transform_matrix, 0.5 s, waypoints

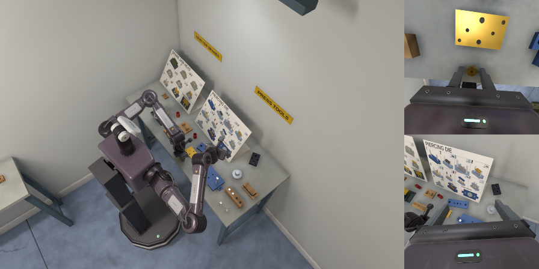R 437 -312 1208, 65 20 -73, 29 -96 0, 110. L 349 -59 869, 0 0 -100, -16 -99 0, 40. Base. Camera -188 -745 2591, 38 35 -85, 69 -72 1
right matrix: 0.702 0.291 0.650 0.437 0.210 -0.957 0.202 -0.312 0.681 -0.005 -0.733 1.208; gripper: 0.110
left matrix: 0.987 -0.160 -0.002 0.349 -0.160 -0.987 0.003 -0.059 -0.003 -0.003 -1.000 0.869; gripper: 0.040
base: 0.000 0.000 0.000

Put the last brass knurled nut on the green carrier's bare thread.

right matrix: 0.701 0.291 0.651 0.437 0.211 -0.957 0.201 -0.312 0.681 -0.003 -0.732 1.208
left matrix: 0.987 -0.161 -0.001 0.349 -0.161 -0.987 0.002 -0.059 -0.002 -0.002 -1.000 0.867; gripper: 0.000
